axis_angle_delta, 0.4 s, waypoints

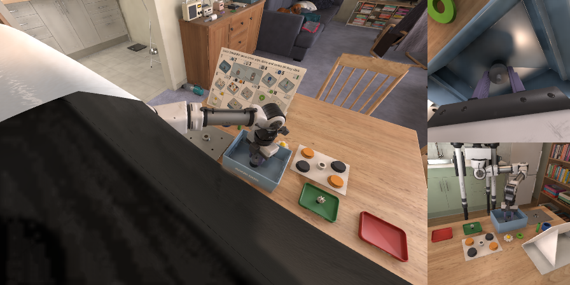R 616 135 45, 0 0 -100, -30 -95 0, 38. Base. Camera 230 47 589, 49 39 -78, 62 -78 0

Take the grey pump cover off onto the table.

position: 0.0 0.0 1.6; rotation: 0.21 -0.91 0.36 0.1; gripper: 2.8
base: 0.0 0.0 0.0
